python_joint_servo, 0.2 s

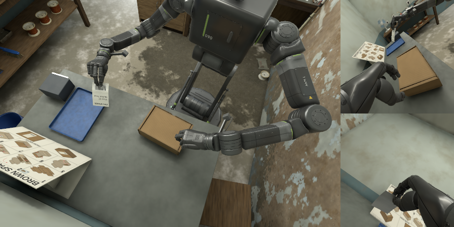R joints -5 36 20 99 125 -38 -81, 488 -370 192, 78 41 -47, 41 22 88, 0, tips 15 41 124, 23 53 125, 6 53 124, -10 43 56, -22 42 51. L joints 74 46 -79 92 105 -52 -40, 493 109 152, 4 -14 -99, -24 96 -14, 42, tips 15 -19 125, 24 -75 125, 6 -76 125, -10 -40 66, -21 -39 60. Torso joints 323. Base. Camera 725 131 900, -37 -19 -91, -53 85 4
right.servo_j([-0.083, 0.622, 0.342, 1.727, 2.182, -0.662, -1.412])
right.gripper.move(0.000)
right.move_thumb(0.015, 0.041, 0.124)
right.move_index(0.023, 0.053, 0.125)
right.move_middle(0.006, 0.053, 0.124)
right.move_ring(-0.010, 0.043, 0.056)
right.move_little(-0.022, 0.042, 0.051)
left.servo_j([1.298, 0.795, -1.373, 1.614, 1.838, -0.906, -0.699])
left.gripper.move(0.042)
left.move_thumb(0.015, -0.019, 0.125)
left.move_index(0.024, -0.075, 0.125)
left.move_middle(0.006, -0.076, 0.125)
left.move_ring(-0.010, -0.040, 0.066)
left.move_little(-0.021, -0.039, 0.060)
torso.move(0.323)
base.move(0.000, 0.000, 0.000)

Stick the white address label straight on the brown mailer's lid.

right.servo_j([-0.131, 0.582, 0.258, 1.880, 2.088, -0.520, -1.359])
right.move_thumb(0.016, 0.049, 0.121)
right.move_index(0.022, 0.047, 0.123)
right.move_middle(0.006, 0.048, 0.121)
right.move_ring(-0.011, 0.042, 0.056)
left.servo_j([1.297, 0.795, -1.374, 1.614, 1.838, -0.905, -0.700])
left.move_thumb(0.015, -0.018, 0.124)
left.move_middle(0.006, -0.075, 0.126)
left.move_ring(-0.010, -0.040, 0.067)
